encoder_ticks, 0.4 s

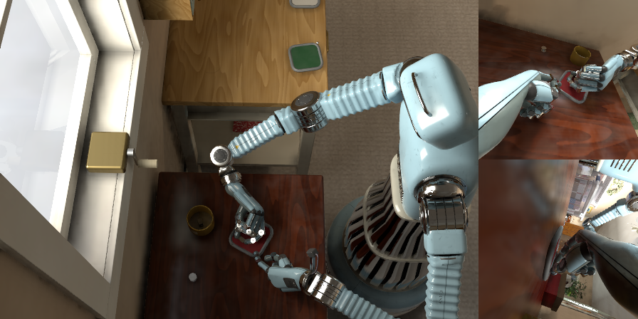R joints 68 12 -47 31 -54 82 7, 548 153 784, 42 79 -44, -89 46 -2, 0, tips 17 72 127, 16 104 128, 6 66 79, -9 63 66, -21 61 58. L joints -2 61 0 124 71 -54 64, 436 209 809, -21 -79 -58, -88 -10 46, 0, tips 34 -119 85, 32 -166 128, 6 -63 69, -9 -58 63, -21 -58 57. Torso joints 311. Camera 495 673 2424, 4 -43 -90, -100 -4 -3
2827,2180,1510,2402,1435,2976,2125,0,17,72,127,16,104,128,6,66,79,-9,63,66,-21,61,58,2025,2742,2053,3464,2852,1428,2781,0,34,-119,85,32,-166,128,6,-63,69,-9,-58,63,-21,-58,57,311

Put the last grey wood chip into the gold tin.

2793,2277,1507,2628,1417,2840,2312,0,16,74,126,17,100,127,8,67,76,-10,64,66,-20,61,58,2031,2744,2048,3460,2855,1419,2785,0,35,-119,85,30,-166,128,6,-63,69,-9,-58,63,-21,-58,57,311
